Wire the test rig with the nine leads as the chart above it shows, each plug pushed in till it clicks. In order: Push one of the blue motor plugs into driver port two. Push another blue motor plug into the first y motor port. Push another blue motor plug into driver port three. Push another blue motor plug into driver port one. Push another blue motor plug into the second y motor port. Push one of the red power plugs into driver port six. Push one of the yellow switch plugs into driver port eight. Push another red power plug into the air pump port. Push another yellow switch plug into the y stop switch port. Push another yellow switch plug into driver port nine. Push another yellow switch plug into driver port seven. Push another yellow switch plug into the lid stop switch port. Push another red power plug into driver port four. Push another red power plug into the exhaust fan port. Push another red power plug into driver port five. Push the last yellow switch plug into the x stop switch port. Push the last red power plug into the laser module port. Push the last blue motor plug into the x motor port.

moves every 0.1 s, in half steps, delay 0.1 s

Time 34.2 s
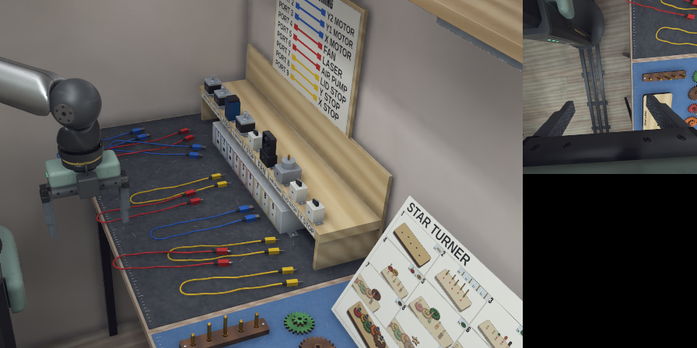C532 R436674484500600500592500540110e349610511

hold
R501500503 B500500498
R504500508500498500500 B500500494
R510500511500494500500 B501500490
R512500515500494500500 B501500486
R512500518500494500500 B501500483
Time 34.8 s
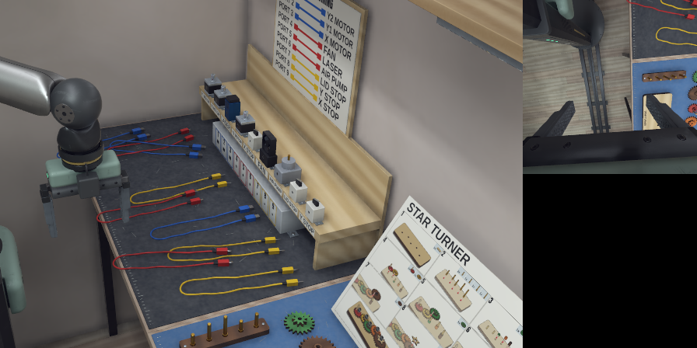C532 R436674484500600500592500540110e349610511

R512500518500494500500 B501500483
R512500515500494500500 B502500485
R508500513500496500500 B501500489
R504500505500498500500 B500500494
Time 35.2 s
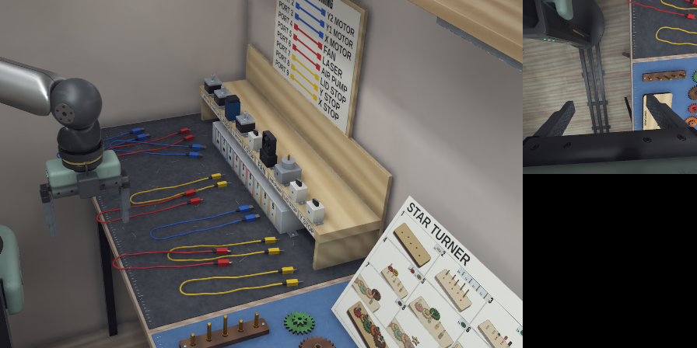C532 R436674484500600500592500540110e349610511

hold
hold
R501500503500500500460
R501502513503504499460
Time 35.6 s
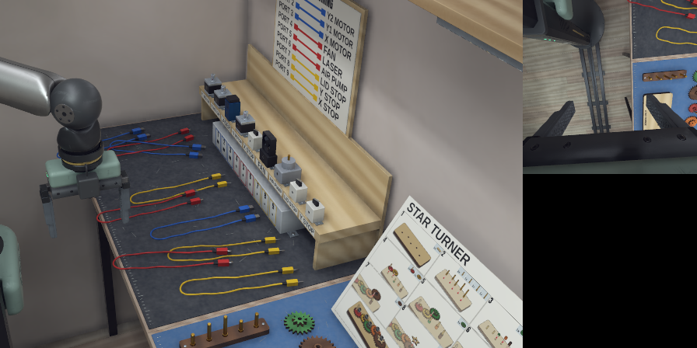C532 R436674484500600500592500539110e349610511

R504506531504510498460
R506510557507518497460
R508514582511526495462
R512518599513532494500
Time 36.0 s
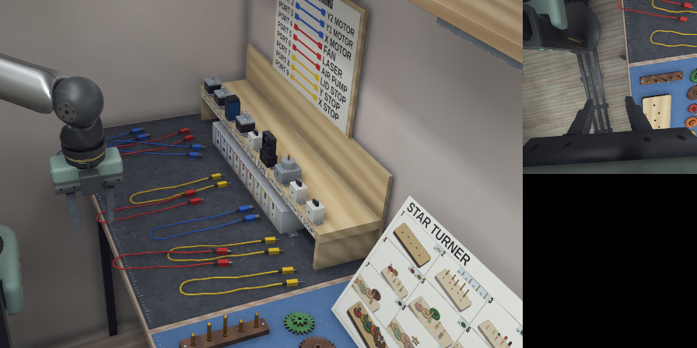C532 R437676493502600504595497530024e349608517

R515520605515534495500
R515520608515534495500
R512518609516534494500
R511518608516534494500
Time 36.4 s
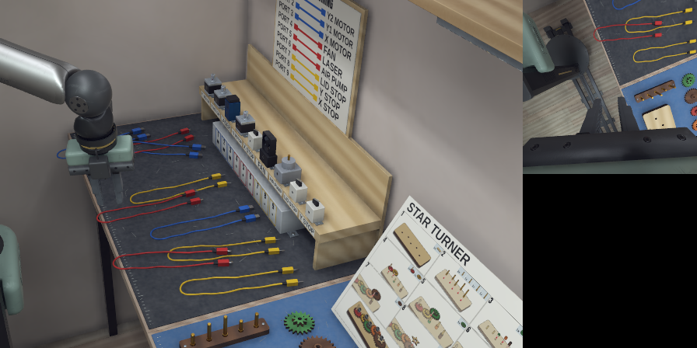C532 R439680514507599512599492507024e348606525

R513518607516536494500
R515518608514536493500
R513518607514534493500
R515518605516534494500
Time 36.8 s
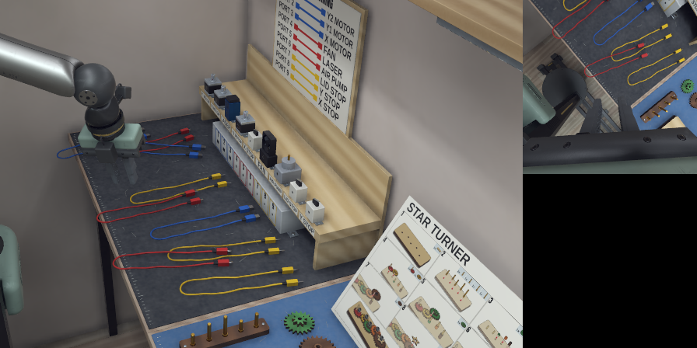C532 R442684538516597520597488479024e345606526

R516518606516534494500
R515518608516534494500
R513518607516534494500
R515518605516534494500
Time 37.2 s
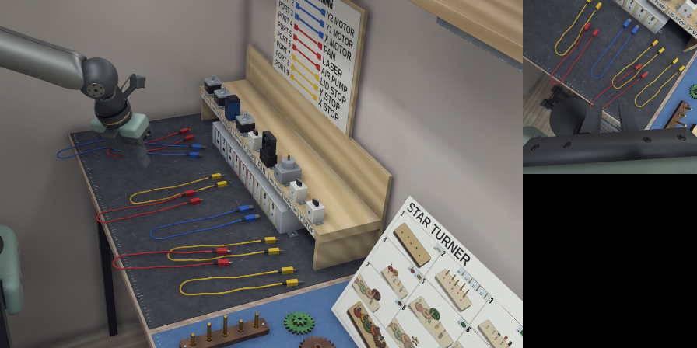C532 R446688564528593525586488450024e346605531

R516518606516536494500
R515518605515536495500
R515518605513534494500
R516516604514534493500
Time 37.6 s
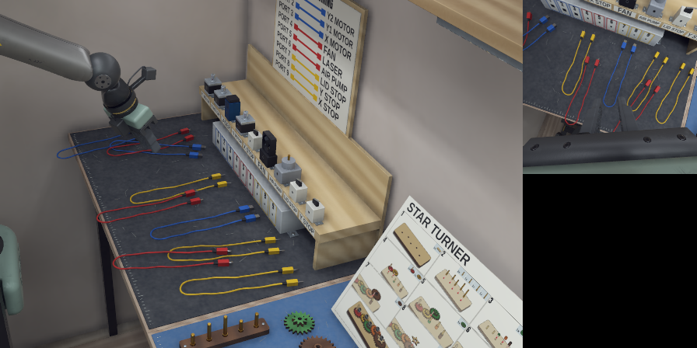C532 R449692585537589526571491430024e350604538

R516516604516534494500
R514516598516532494500
R512516587513530494500
R507510562509522497500
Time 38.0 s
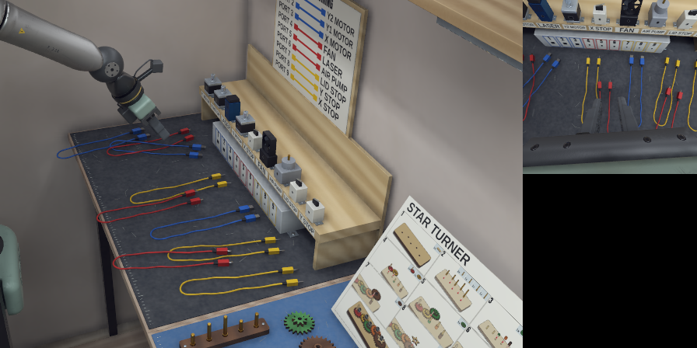C532 R452696607548584525550497414024e356605550

R505506537507514497500
R503502517
hold
hold
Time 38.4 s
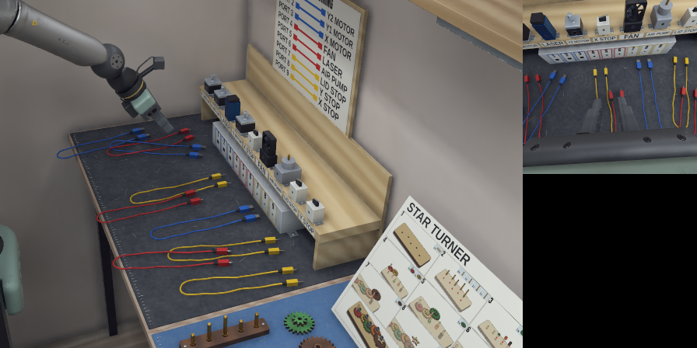C532 R453698617553582523540500408024e359606557

hold
hold
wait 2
R501500498
hold
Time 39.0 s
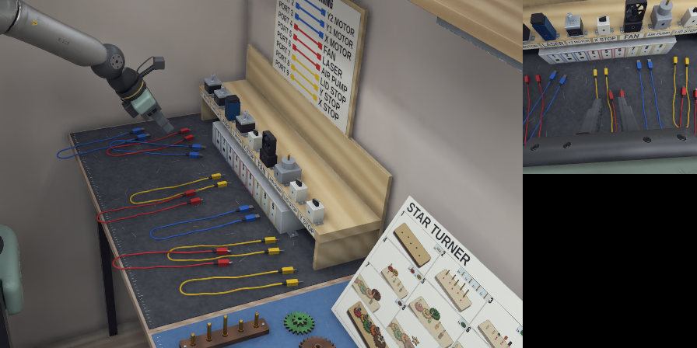C532 R454698617553582523540500408024e359606557

hold
hold
R500504500
R500518500e501518498
R500534500e501536498
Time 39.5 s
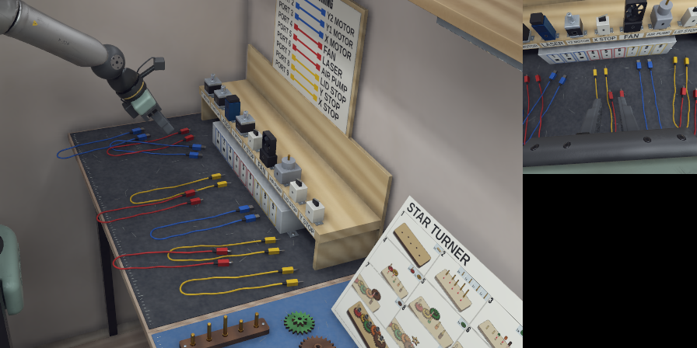C532 R454698617553582523540500408024e359606557

R500546500e500544500
R500550500e502544504
R500548500e501542503
R500540500e500540500
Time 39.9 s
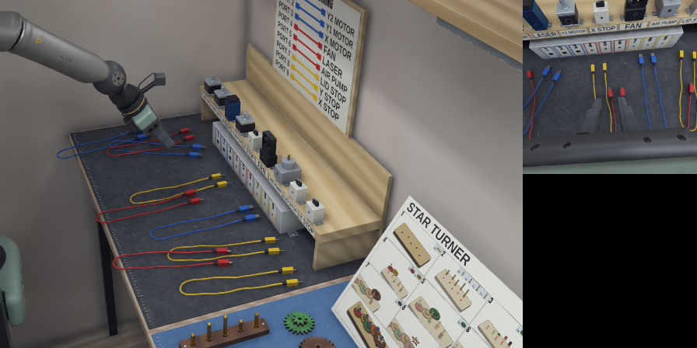C532 R454709617553582523540500408024e360614557

R500528500e496538495
R500512500e496524495
hold
hold
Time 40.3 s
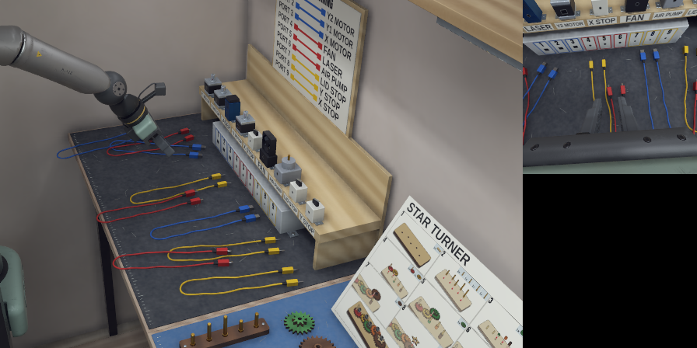C532 R454714617553582523540500408024e359622556

hold
hold
R502508511500502500503
R504518527500504500500
R508530550500512500500
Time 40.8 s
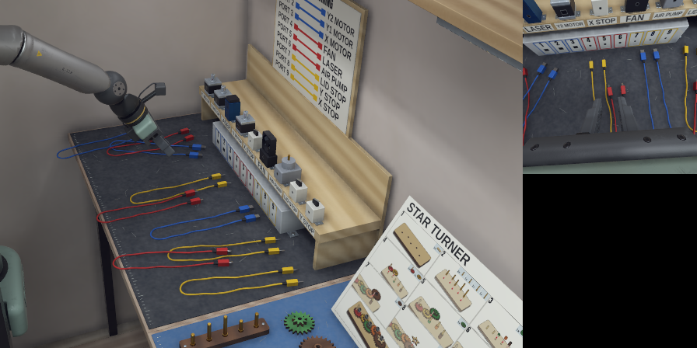C532 R454714617553582523539500408027e359622557

R512538570500520500500
R513546585500524500500
R513548593500526500500
R516548596500526500500
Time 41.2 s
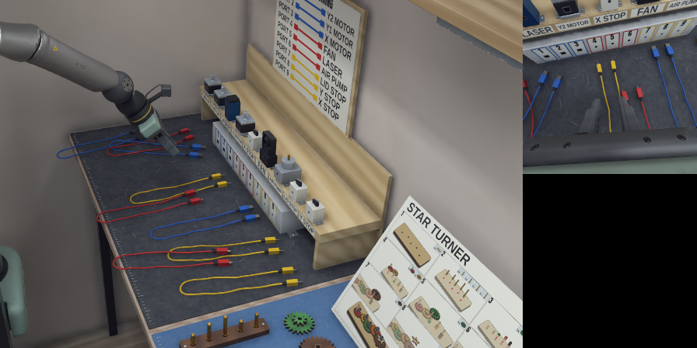C532 R456722632555582515527500404027e364627574

R517548595500526500500
R517548595500526500500
R518546593501526498500e519574594
R518544589501524498500e523576582
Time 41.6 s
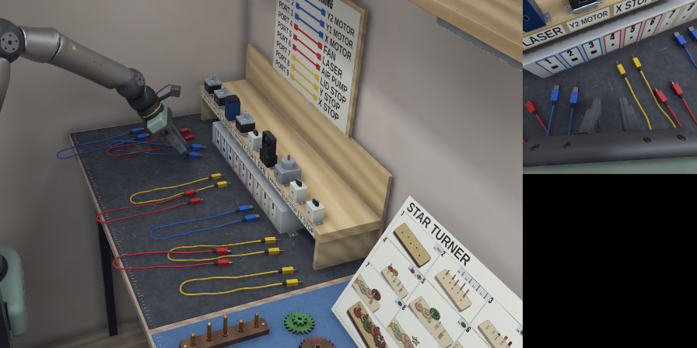C532 R460733653557582503506500400027e368640599

R516538578500522500500
R510526557500516500500
R507516536501510498500
R505506515
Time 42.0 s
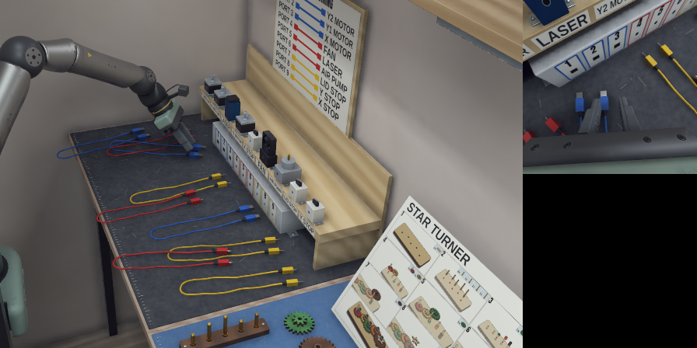C532 R463741670557582494490499401027e372655614

hold
hold
R500500500
R500502500
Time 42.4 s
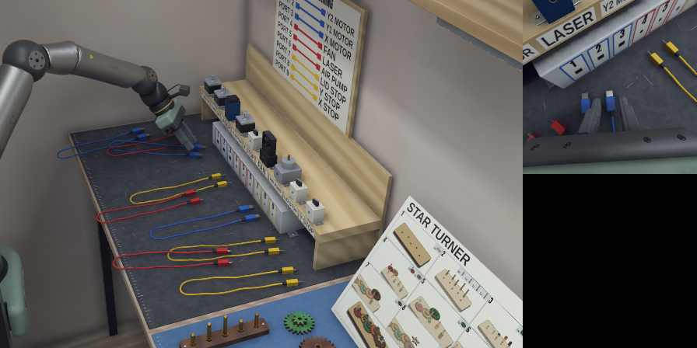C532 R464742672557582493488500401027e373658616

R498514499499496502500
R498526499499494502500
R499532497500496500500
R498530499
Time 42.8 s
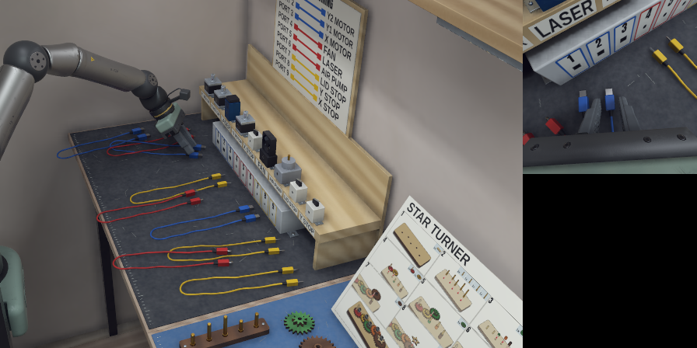C532 R463746671557582494491499400027e373658616

R500520500
hold
hold
hold
R500500500500500500473
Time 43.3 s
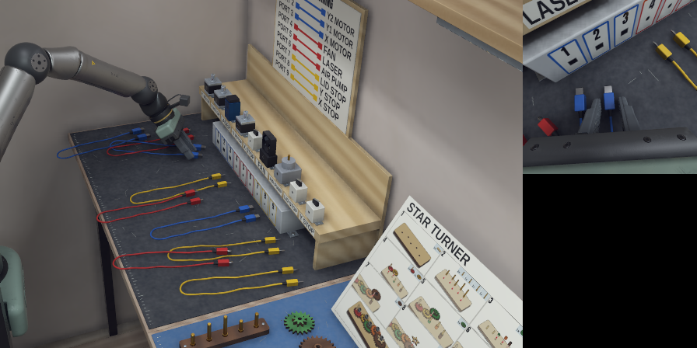C532 R463749671557582495491500400027e373660618

hold
hold
hold
R500494500500498500500
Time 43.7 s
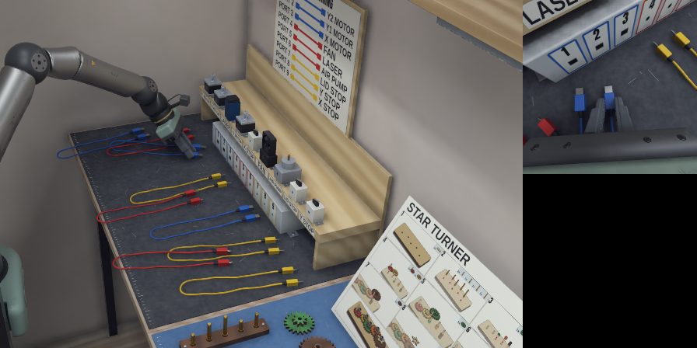C532 R463749671557582495491500400015e373660618

R500482500
R504474498500492500500
R509474497500486500500
R516476494500478500500
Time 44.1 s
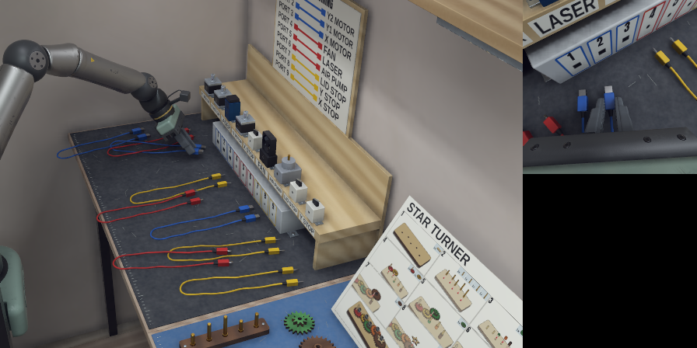C532 R464745671557582497496500400015e373658616

R522478493500470500500
R524486489502468501500
R525496488502468501500
R524506489500468500500
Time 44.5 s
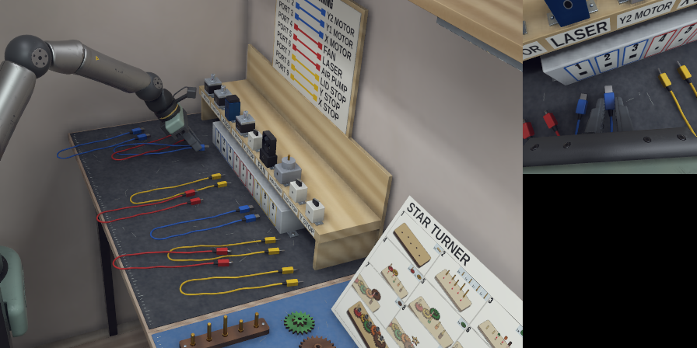C532 R469742669556582510517500402015e377652609

R523514491500470500500
R519514493500476500500
R513510494500482500500
R507506497500490500500
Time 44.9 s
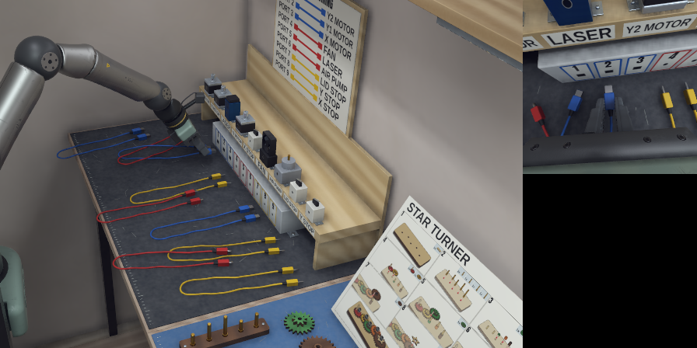C532 R473744667553582521537500407015e385649602

hold
hold
hold
R512498503
R524496506
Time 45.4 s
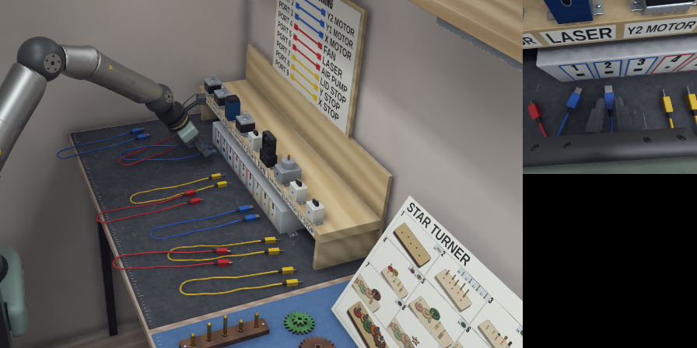C532 R474745667552582523540500408015e387649601

R528496509
R523498508
R525500509
R527500513
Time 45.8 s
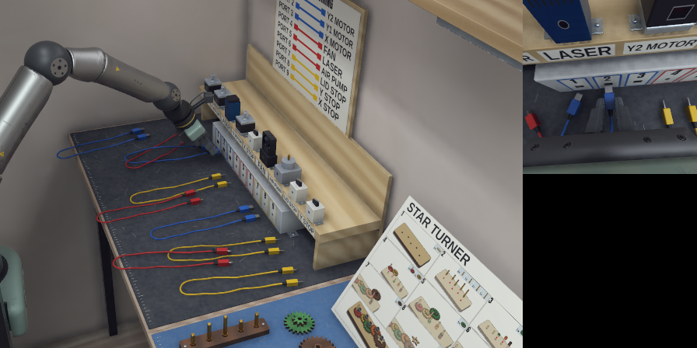C532 R479744669552582522540500408015e391652601

R530502513
R532502514
R532502514
R522502510
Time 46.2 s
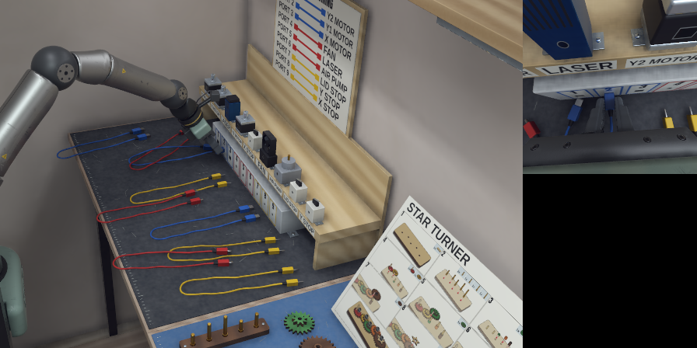C532 R482744670551584521540499408015e394655602

R516502505
R508502503
R504502501
R502500501
